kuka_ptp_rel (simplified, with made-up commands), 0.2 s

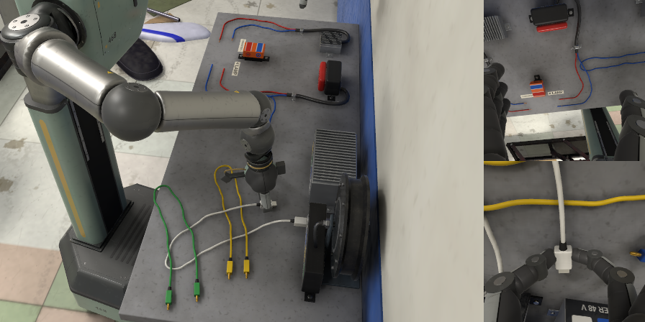R joints 100 30 -120 95 -60 3 34, 568 -162 872, 9 4 -100, -52 86 -1, 12, tips 0 -17 142, 23 103 128, 0 13 143, -23 104 128. L joints -30 144 38 96 -79 43 -138, 520 326 1192, 0 0 -100, 0 -100 0, 126, tips 0 76 145, 23 -74 147, 0 -74 147, -23 -74 147. Torso joints 745. Base. Camera 797 -948 1899, -23 64 -73, 94 35 1

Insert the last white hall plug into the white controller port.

R: PTP_REL {A1 1.07, A2 -1.84, A3 2.15, A4 -1.40, A5 -2.04, A6 2.19, A7 6.21}
R: GRIP(0.3)
